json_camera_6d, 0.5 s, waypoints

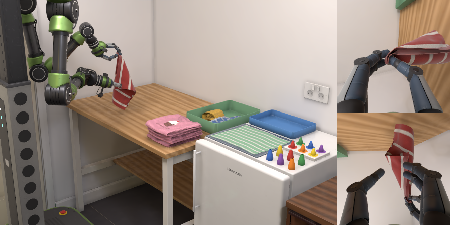R -297 -149 2628, 36 10 93, -91 -17 37, 40, tips 0 -29 145, 12 28 147, -12 28 147. L -293 -322 2713, 79 26 56, -37 92 10, 0, tips 0 -6 141, 12 -16 147, -12 -24 145. Base. Camera 956, 0 -94 -33
{"right": {"position": [-0.297, -0.149, 2.628], "rotation": [-0.194, 0.981, -0.030, -0.912, -0.169, 0.373], "gripper": 0.040, "thumb": [0.000, -0.029, 0.145], "index": [0.012, 0.028, 0.147], "middle": [-0.012, 0.028, 0.147]}, "left": {"position": [-0.293, -0.322, 2.713], "rotation": [0.495, 0.286, -0.821, -0.372, 0.923, 0.097], "gripper": 0.000, "thumb": [0.000, -0.006, 0.141], "index": [0.012, -0.016, 0.147], "middle": [-0.012, -0.024, 0.145]}, "base": [0.000, 0.000, 0.000]}

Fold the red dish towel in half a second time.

{"right": {"position": [-0.344, -0.165, 2.683], "rotation": [-0.197, 0.976, 0.089, -0.761, -0.210, 0.614], "gripper": 0.040, "thumb": [0.000, -0.029, 0.145], "index": [0.012, 0.028, 0.147], "middle": [-0.012, 0.028, 0.147]}, "left": {"position": [-0.294, -0.322, 2.715], "rotation": [0.488, 0.287, -0.824, -0.375, 0.922, 0.099], "gripper": 0.000, "thumb": [0.000, -0.013, 0.137], "index": [0.012, -0.001, 0.141], "middle": [-0.012, -0.023, 0.144]}, "base": [0.000, 0.000, 0.000]}
